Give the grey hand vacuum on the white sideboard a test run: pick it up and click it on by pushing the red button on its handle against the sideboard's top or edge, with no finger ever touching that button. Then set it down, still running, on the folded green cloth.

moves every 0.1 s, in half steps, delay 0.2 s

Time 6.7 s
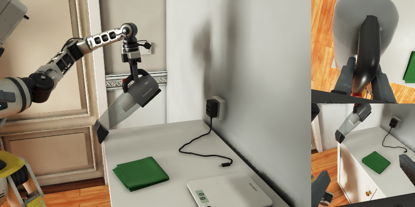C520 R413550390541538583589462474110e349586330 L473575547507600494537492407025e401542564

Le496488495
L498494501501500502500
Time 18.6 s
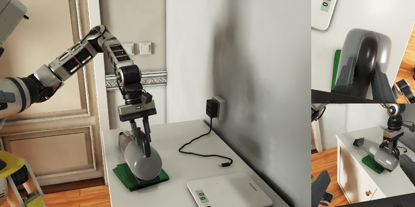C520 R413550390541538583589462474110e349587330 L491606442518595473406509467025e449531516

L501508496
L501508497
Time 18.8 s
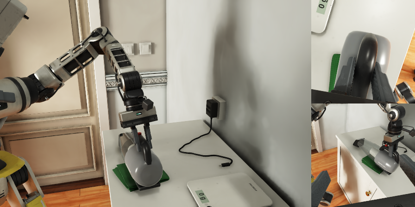C520 R413550390541538583589462474110e349587330 L491608440518594472406509467025e450532515

hold
hold
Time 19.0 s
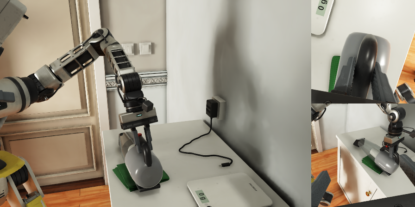C520 R413550390541538583589462474110e349587330 L491608439519594472406509467025e451532515

L499510503498500501530
hold
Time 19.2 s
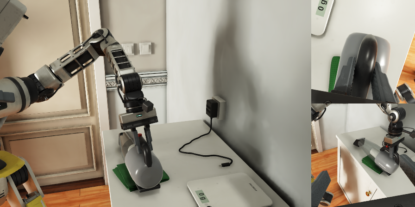C520 R413550390541538583589462474110e349587330 L491608439519594472406509467025e451532515

hold
hold
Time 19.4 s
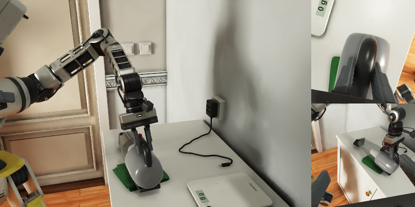C520 R413550390541538583589462474110e349587330 L491609439519594472406509468045e451533515

L499496503
L496480506
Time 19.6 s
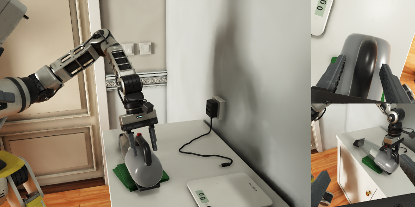C520 R413550390541538583589462474110e349587330 L491610439519594471406509467055e451533516

L490458514
L480438522
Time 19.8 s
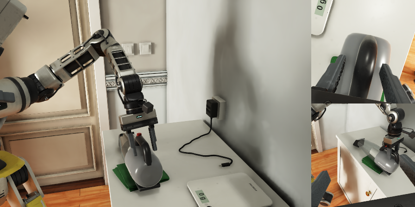C520 R413550390541538583589462474110e349587330 L491609440519594471406509467055e450532516

L474428528
L467428533
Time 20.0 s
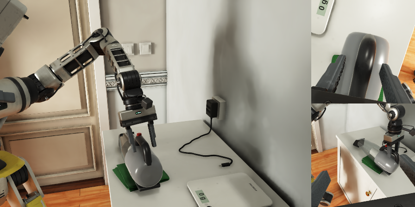C520 R413550390541538583589462474110e349587330 L490603441519594471406509467055e448530520

L461434535
L460448531
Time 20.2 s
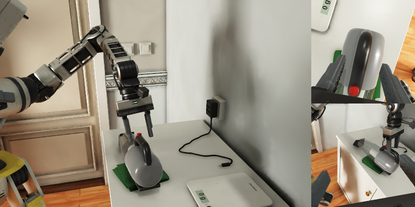C520 R413550390541538583589462474110e349587330 L487595445519594471406509467055e444528525

L466464525
L482484515
